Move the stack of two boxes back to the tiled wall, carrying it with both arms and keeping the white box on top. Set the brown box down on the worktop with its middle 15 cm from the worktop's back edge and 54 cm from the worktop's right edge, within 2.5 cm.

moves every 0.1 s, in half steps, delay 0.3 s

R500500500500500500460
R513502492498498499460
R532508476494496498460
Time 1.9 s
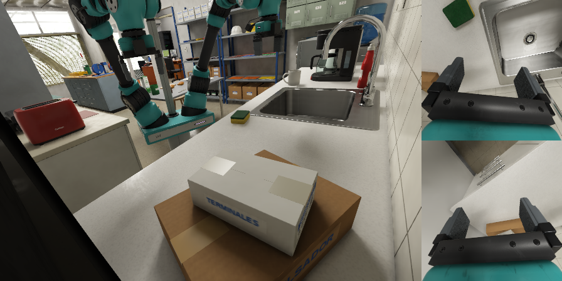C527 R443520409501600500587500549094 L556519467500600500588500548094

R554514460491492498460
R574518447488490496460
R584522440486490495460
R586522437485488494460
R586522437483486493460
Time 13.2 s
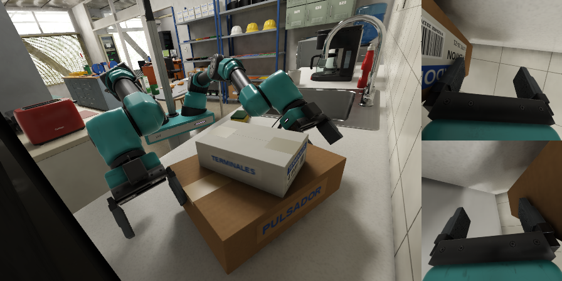C527 R469567309549562438580496559091 L563566354537560429588504548091

R588486545500494497500 L555484553497496500500
R587488547500494497500 L553486554496496502500
R589490548501494496500 L554488555498496503500
R589492548501494498500 L555490553499496502500
R587492547501494498500 L554492552499496502500
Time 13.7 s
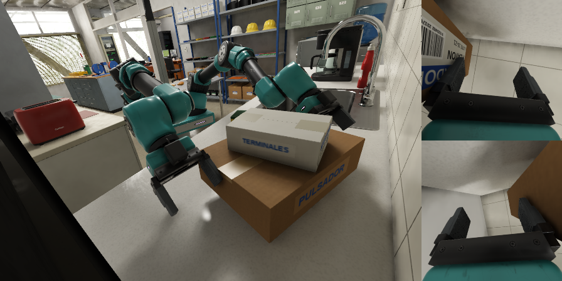C527 R487564318552562441578496563091 L579563367540559430585504552091

R590494549500494497500 L555494553498496503500
R587498547500496497500 L554496552498498503500
R587500547500494497500 L554500552499498502500
R578506542 L544504545497496500500
R567508537500496497500 L536510536
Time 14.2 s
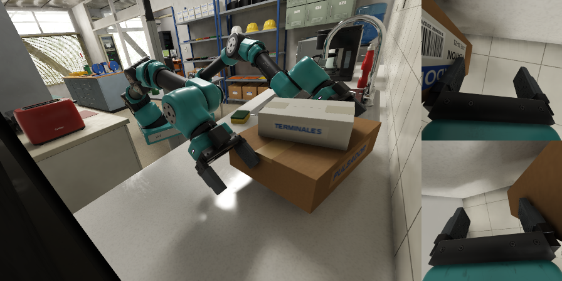C527 R510564329555562444574496567091 L599563383544560433582504557091

R558514533500496497500 L527514527498498503500
R547520527500496497500 L519518521
R533524519 L506522512
R527524515 L501524506
R517522510 L494522498
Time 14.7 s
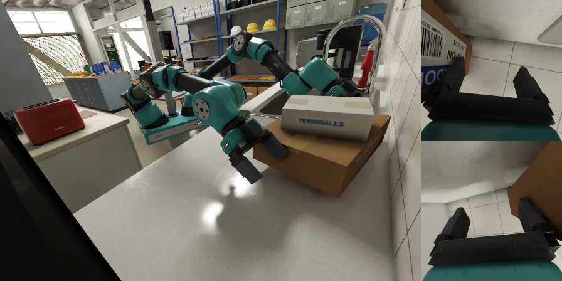C527 R525567337557562446571496570091 L612566394547559435580504560091

R513518509 L491518496
R511512508 L486512495
R511510508 L486510495
hold
hold
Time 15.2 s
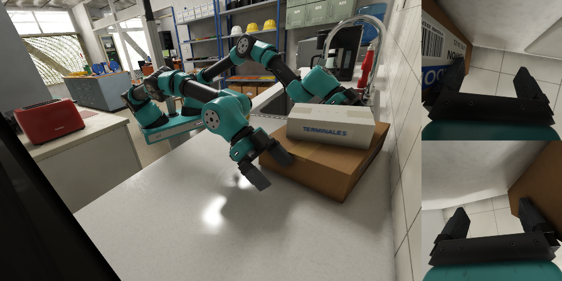C527 R529575339557562446571496570091 L615573397547559435579504561091

L488506493
hold
R508504506 L489506495
R497504498 L500506503
R483502490 L510502517
R459490492502498504500 L509490542504500501500
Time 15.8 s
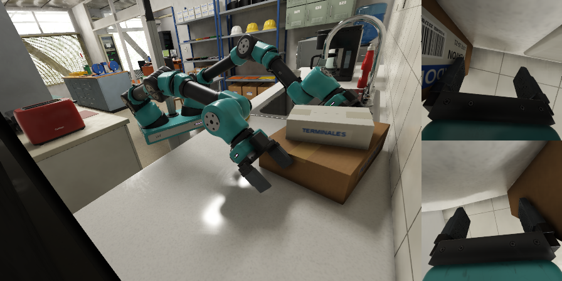C527 R529575339558561446571494570091 L615574397547559434579506561091

R439474502506500505500 L503474560506500505500
R441464513508500506500 L493462557508500506500
R455466521508500509500 L487464548510500507500
R461460523510500510500 L481462543511500508500
R463458523510500510500 L478460541510500510500
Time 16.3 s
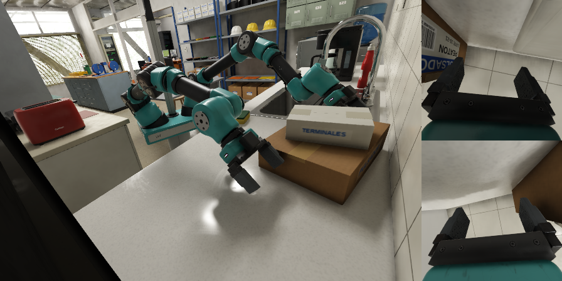C527 R521573338557563448571494570094 L616571405545561435579506561094

R467458525510500510500 L476460537512500511500
R465452531513500512500 L473452540513500512500
R457438538517500515500 L464438546517500515500
R460438538517500515500 L465436544517500515500
R469450532513500512500 L471450533513500512500
